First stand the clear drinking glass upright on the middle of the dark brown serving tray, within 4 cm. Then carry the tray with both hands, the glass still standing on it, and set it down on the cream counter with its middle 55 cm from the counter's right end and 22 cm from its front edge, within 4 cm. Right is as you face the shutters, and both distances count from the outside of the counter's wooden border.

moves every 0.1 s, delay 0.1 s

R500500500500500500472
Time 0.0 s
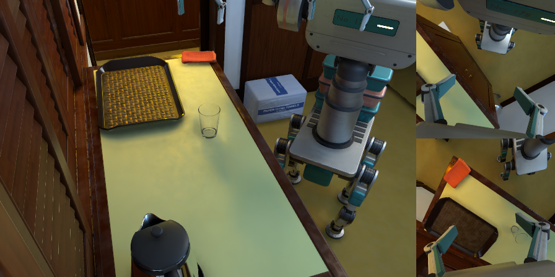C542 R494637557500600500587500451144e507602634 L598623514500600500587500451144e669579473

R501504492498498500500
R502511480495494501500
R504519465491490501500
R506525452487486502500
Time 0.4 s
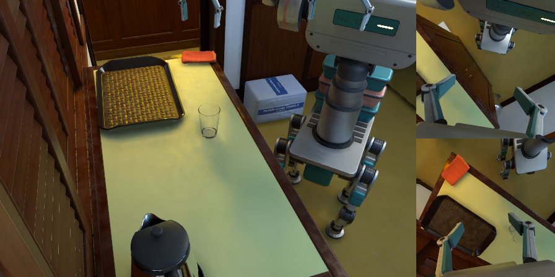C542 R495641550499600494590498457116e505603633 L598623514500600500587500451144e669579473

R507528444485484502500
R508530439483483502500
R508531437482482502500
R509533436482482502500
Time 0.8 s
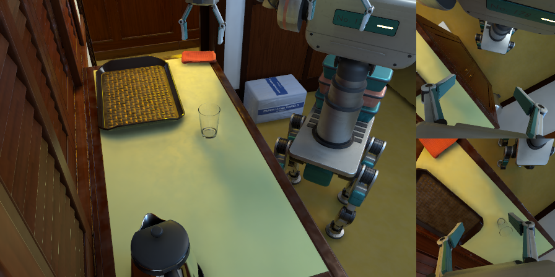C542 R497649532499598480596496474116e501608627 L598623514500600500587500451144e669579473

R509533436481481502500
R509532436481482502500
R508532436481482502500
R508533436482482502500e491512475
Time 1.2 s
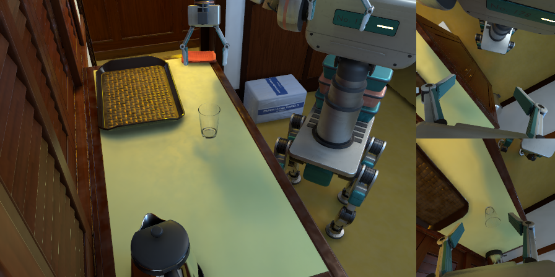C542 R499660512502592461600495495116e498611620 L598623514500600500587500451144e669579473

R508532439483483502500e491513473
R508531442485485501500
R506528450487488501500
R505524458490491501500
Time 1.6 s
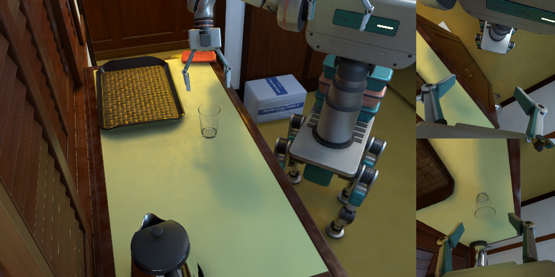C542 R501670492509585448599498514116e496613611 L598623514500600500587500451144e669579473

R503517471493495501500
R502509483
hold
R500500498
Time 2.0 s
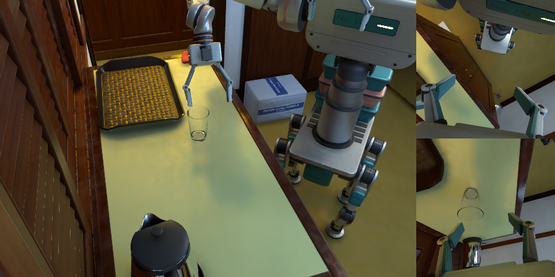C542 R502674485510582444598500518116e495614606 L598623514500600500587500451144e669579473

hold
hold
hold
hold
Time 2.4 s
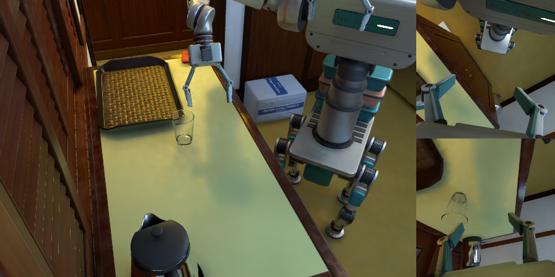C542 R502675485510582444598500518116e495614606 L598623514500600500587500451144e669579473

R499500500500499500510
R490500496
R480500492
R468500487500500500500
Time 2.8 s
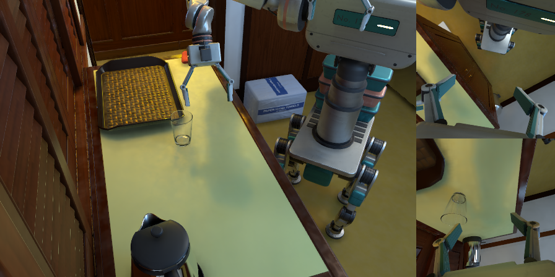C542 R499675484511582444598500519126e495614605 L598623514500600500587500451144e669579473

R462500484
R459499483
R461500484
R466500486
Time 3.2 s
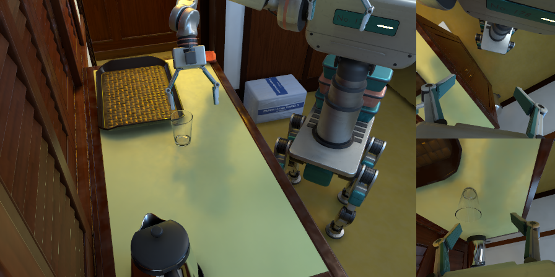C542 R485675478511582444598499519126e495614598 L598623514500600500587500451144e669579473

R472500488
R482500492
R491499496
hold
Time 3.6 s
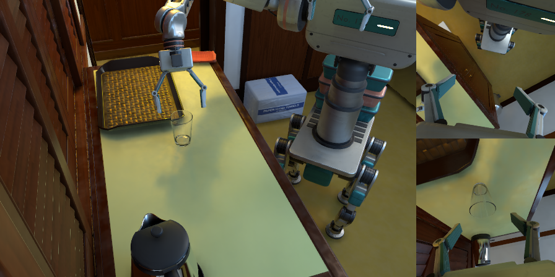C542 R479675476511582444598500519126e495614594 L598623514500600500587500451144e669579473

hold
R499510499
R499521499e500501496
R499532498e500503496
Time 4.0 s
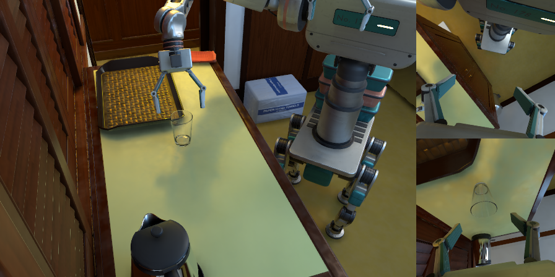C542 R479678476511582444598500519126e495615593 L598623514500600500587500451144e669579473

R499534498e500503495
R500531499e500502493
R500527500
R500518501
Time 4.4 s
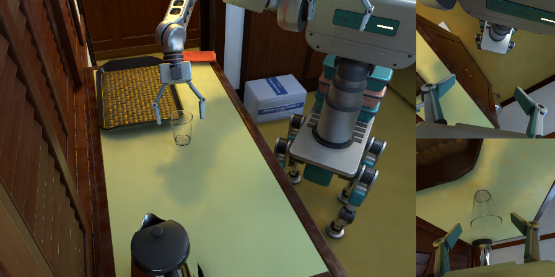C542 R479687475511582444598500519126e495616591 L598623514500600500587500451144e669579473

hold
hold
R500500500
hold
hold
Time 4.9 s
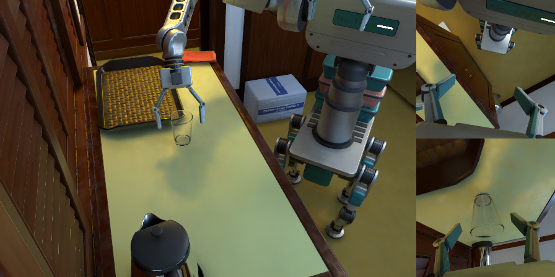C542 R479690475511582444598500519126e495616591 L598623514500600500587500451144e669579473

R500500500500500500460
R500500500500500500460
R500500500500500500460
R500500500500500500460
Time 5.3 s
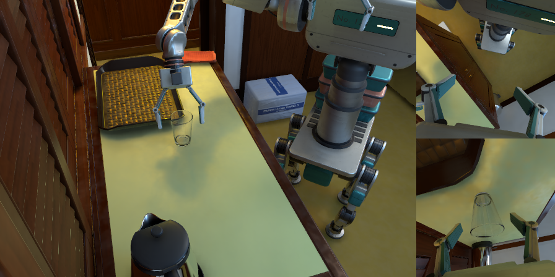C542 R479690475511582444598500519103e495616591 L598623514500600500587500451144e669579473

R500500500500500500466
hold
hold
hold
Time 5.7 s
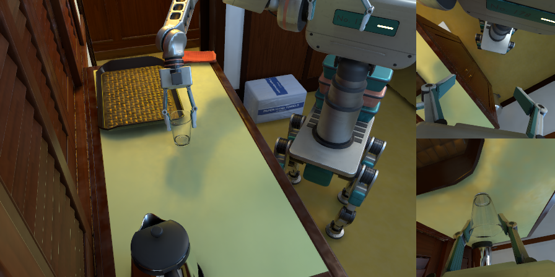C542 R479690475511582444598500519068e495616591 L598623514500600500587500451144e669579473

R500493501
R500482501500501500500
R498468505
R494457512500503500500
R485457525500504500500
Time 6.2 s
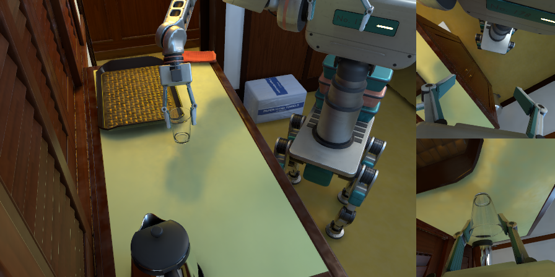C542 R479684476510582443598500518068e496613593 L598623514500600500587500451144e669579473

R475464538500506500500e500495538
R466477549500507500500
R461489554500507500500
R458497557500507500500
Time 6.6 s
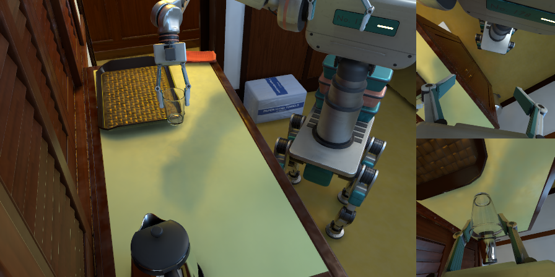C542 R471672489506582443599500511068e496612607 L598623514500600500587500451144e669579473

R458501557500507500500
R457503558501508500500
R458503557501508500500e502525539
R457503558501508500500e503528537
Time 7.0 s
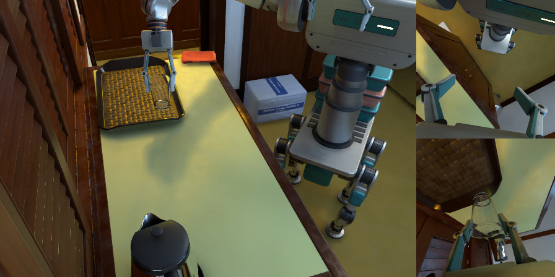C542 R457672508502582442600500503068e496619621 L598623514500600500587500451144e669579473

R457503557500508500500e503530533
R457503558500508500500e504530530
R457504558501508500500e504529525
R460509555501507500500
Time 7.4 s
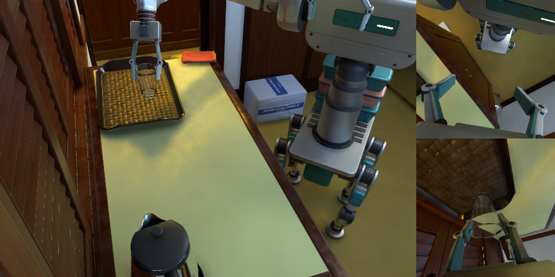C542 R444673527496581442600500494068e498629632 L598623514500600500587500451144e669579473

R463517550501507500500
R470527540501506500500
R479534527501505500500
R488534515
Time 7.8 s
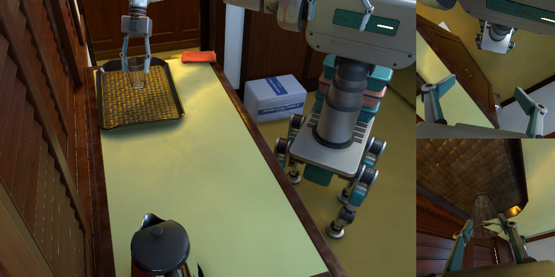C542 R433679543493582443599500487068e499637637 L598623514500600500587500451144e669579473

R495529507500502501500
R499519503
R500511501500501500500
hold
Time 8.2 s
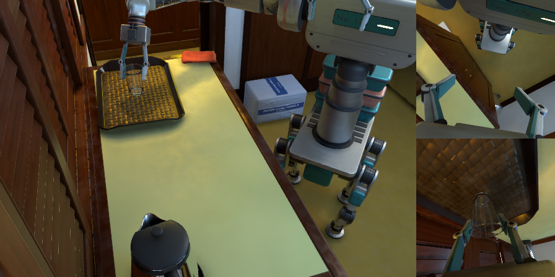C542 R431688545491582443599500484068e500641638 L598623514500600500587500451144e669579473

hold
hold
hold
R500500500500500500530 L500500500500500500460
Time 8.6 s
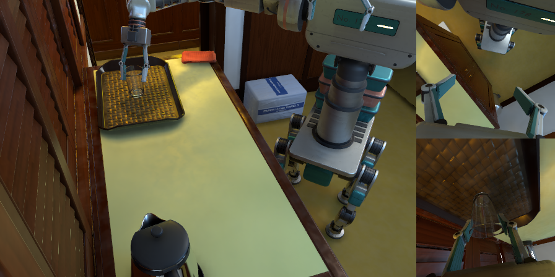C542 R430689545491582443599500484068e500641638 L598623514500600500587500451144e669579473

L500500500500500500460
L500500500500500500460
L500500500500500500460
L500500500500500500460
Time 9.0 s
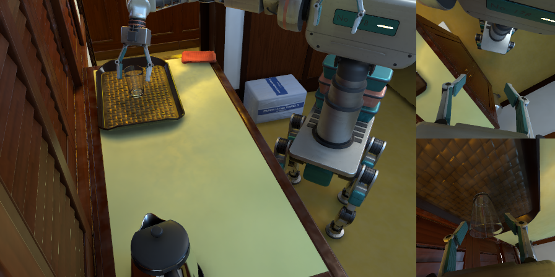C542 R430689545491582443599500484098e500641638 L598623514500600500587500451089e669579473

L500500500500500500460
L500500500500500500460
hold
hold
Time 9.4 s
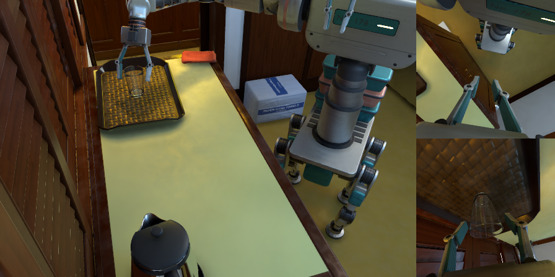C542 R430689545491582443599500484098e500641638 L598623514500600500587500451024e669579473

hold
R500498500 L499501500
R500487500 L493505499500501502500
R500473501 L486511497499501505500
R499460504500497502500 L479516495499502507500
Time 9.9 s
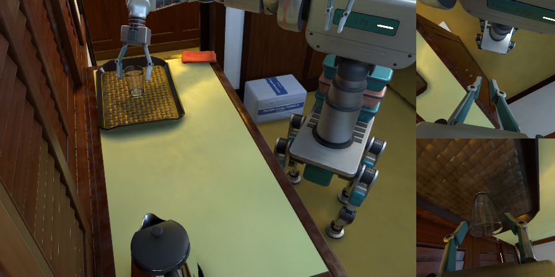C542 R430686545491582443599500484098e500640638 L596625514498600500587502451024e668580473

R497456509501494505500 L475520494499502509500
R495467515501489509500 L470523493499503511500
R493483521502486512500 L467526493498503512500
R492496525502483514500 L465528492498503513500
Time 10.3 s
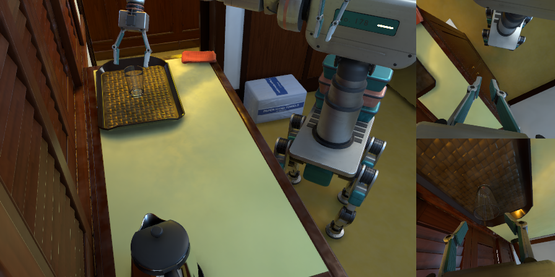C542 R429674550489582443599509494098e500640639 L587632512487599499585511448024e665586469

R490500527502482515500 L463528492498503513500
R490502528502482515500 L463528492498503513500
R490501527503482515500 L463528491499503513500
R491502527503482515500 L464529492498503513500
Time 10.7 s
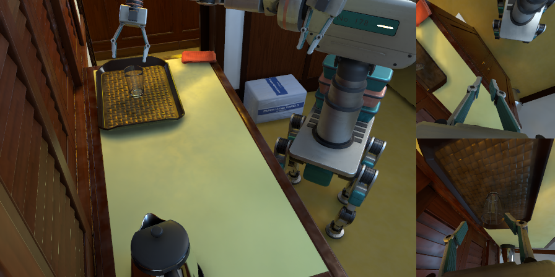C542 R426674559487581443596525514098e501647641 L575641509473596498581521445024e662594465

R491502527503482515500 L463529492498503513500
R491502527502482515500 L464528492498503513500
R490501527502482515500 L463528492498504514500e491535487
R490501527503482515500 L464528491499504514500e492535488
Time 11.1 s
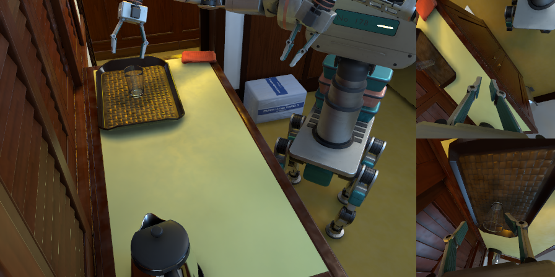C542 R423675568485580442585540534098e503651643 L563651507460591497575532442024e658604462

R491501527503482516500 L463529491499503514500e492537489
R491502527503482516500 L464528491498503513500
R491504527502482515500 L464528493498503513500
R490505527502482515500 L463528492498503513500
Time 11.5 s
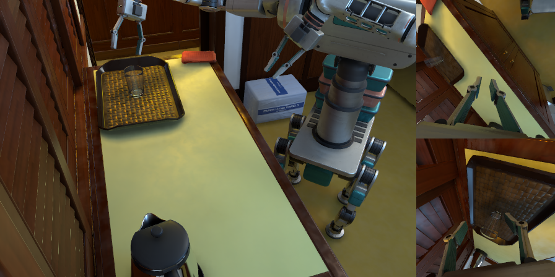C542 R421675577483579441568553551098e504654645 L551660505446584498567541438024e655615459

R491507527502482515500 L463528492498503513500
R491509527503482515500 L464529491498503513500
R491511527503482515500 L464528492498503514500
R490514527503482515500 L464529492498503514500
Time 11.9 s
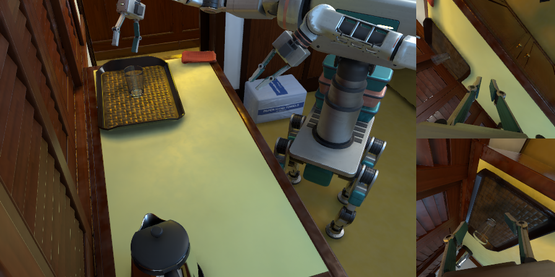C542 R418678586482578440546561565098e506656647 L539669502435576499558549435024e653626458

R491516527502482516500 L464529492498503513500
R490518527502482516500 L464529493498503513500
R491519527502482516500 L465529494498503512500
R491519527503482515500 L467529495499503512500
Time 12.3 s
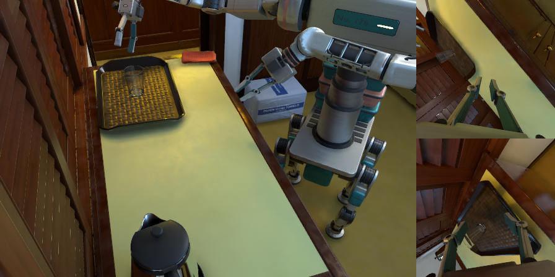C542 R415683595481576438520565573098e507658648 L527679500424566500548556433024e650639459

R491520526503482515500 L469529495499503511500e493542508
R491519525502483514500 L473527496499502510500e493539509
R492518523502485513500 L476524498499502508500e493534510
R493514520502487511500 L481520499499501507500
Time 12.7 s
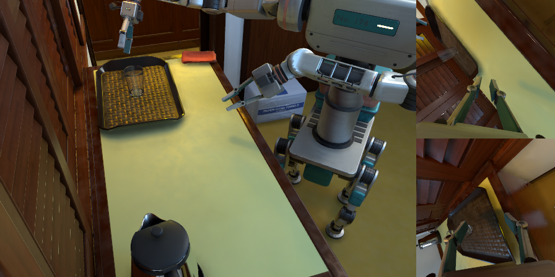C542 R412690603481575436494564577098e507658648 L517688499418557502540560431024e647651462

R495511516502490509500 L485516499499501505500
R496507510501493506500 L490511499
hold
hold
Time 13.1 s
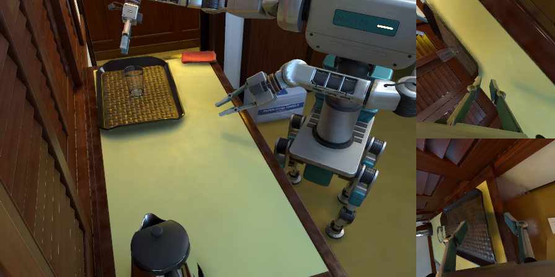C542 R411693607481574435482562576098e507657648 L513692499415553502537561430024e646656464

hold
hold
R499503498500501500460
R498506495500501500460
R498509491500501500460
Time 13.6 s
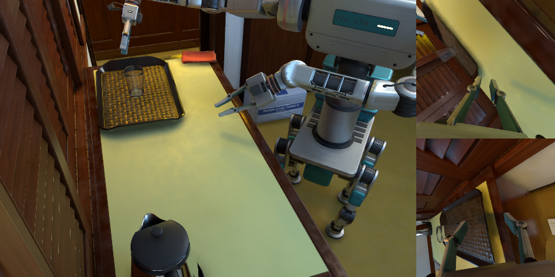C542 R410693607480574435482562576080e507657648 L513693499415553502537561430024e646656464

R497511489501500500460
R496514487501500501466
R496515486
R496516487
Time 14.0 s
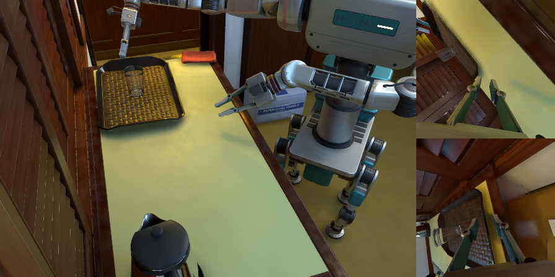C542 R409698603480574436482561577024e506658646 L513692499415553502537561430024e646656464

R497513488
R498509492
hold
hold
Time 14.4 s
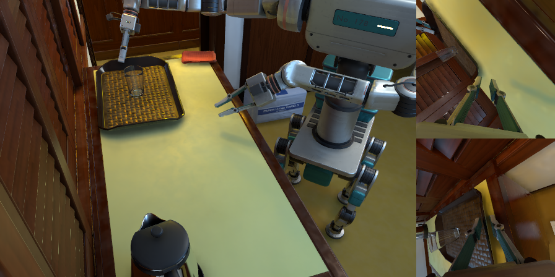C542 R408701600480574436482561577024e506659645 L513692499415553502537561430024e646656464

hold
R500500500500500500476
hold
hold
hold
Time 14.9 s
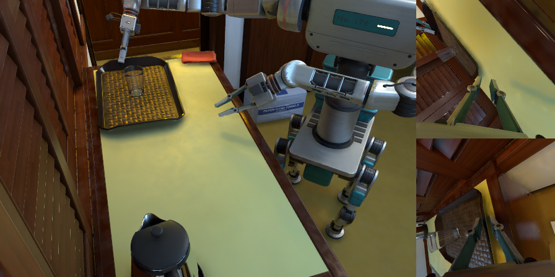C542 R408701600480574436481561577006e506659645 L513692499415553502537561430024e646656464

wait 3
R502501498500499500500
R505501496500497500500
R509501492500495500500
R513501489500493500500
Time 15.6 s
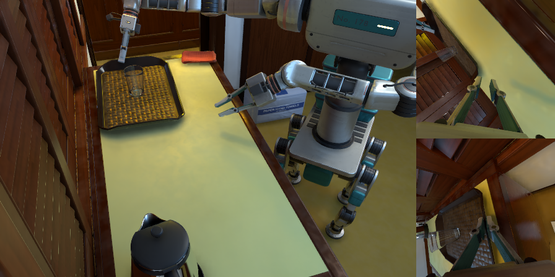C542 R409701599480574436481561576006e506660645 L513692499415553502537561430024e646656464

R516501485500491499500
R518501483500490499500
R520501481501490499500
R521501480501490500500
